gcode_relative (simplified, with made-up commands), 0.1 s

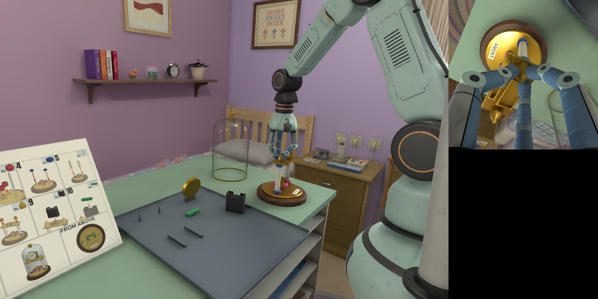R 418 -120 1025, 0 -1 -100, 98 19 0, 12, tips 0 -15 146, 11 6 146, -11 8 146. Base. Camera -68 681 1298, 66 -70 -27, -72 -69 3

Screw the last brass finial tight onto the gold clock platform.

G91 G1 X0.0 Y0.0 Z0.0 A0.0 B0.0 C0.0 S10.7
M100 (thumb) 0.0 -4.8 1.9
M100 (index) 6.5 0.4 1.8
M100 (middle) -4.3 6.9 2.9
